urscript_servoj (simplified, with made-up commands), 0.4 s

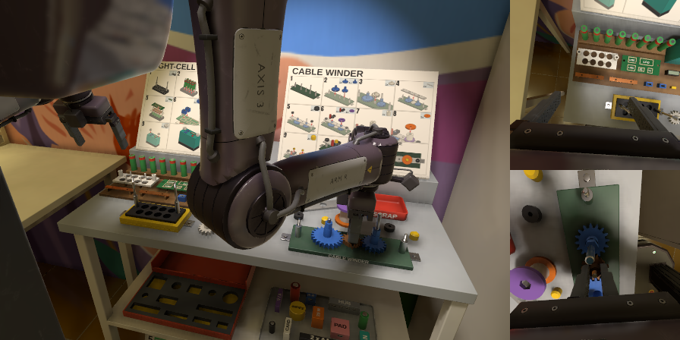R joints -7 -3 39 95 -35 -87 -91, 348 -403 39, 0 0 -100, -100 5 0, 17. L joints -20 1 -2 127 0 -87 2, 408 218 184, 34 0 -94, 0 -100 0, 110. Torso joints 882. Base. Camera -238 -291 457, 89 16 -43, 19 -98 1
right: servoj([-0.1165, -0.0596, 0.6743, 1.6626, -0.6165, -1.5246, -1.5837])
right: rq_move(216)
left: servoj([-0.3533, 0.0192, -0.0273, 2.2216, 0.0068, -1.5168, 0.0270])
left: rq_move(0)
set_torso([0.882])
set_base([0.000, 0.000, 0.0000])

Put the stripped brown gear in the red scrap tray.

right: servoj([-0.0952, -0.1184, 0.7041, 1.7672, -0.5333, -1.6243, -1.7030])
right: rq_move(255)
left: servoj([-0.3538, 0.0184, -0.0265, 2.2241, 0.0066, -1.5183, 0.0262])
